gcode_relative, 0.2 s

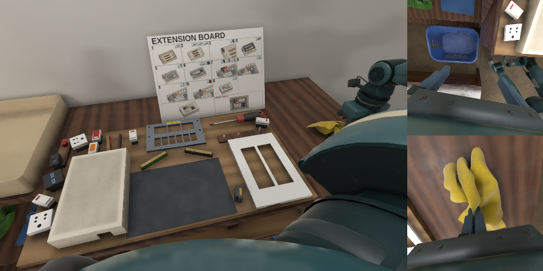R 215 -661 66, -1 -1 -100, -35 -94 1, 3. L 398 310 164, -1 0 -100, -50 -87 1, 110. Base. Head -34 46. Camera 97 -45 511, 58 -39 -72, -55 -83 0

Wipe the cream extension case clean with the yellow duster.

T1 G91 G1 X1.0 Y-0.6 Z47.7 A0.0 B0.0 C0.0 S0.0
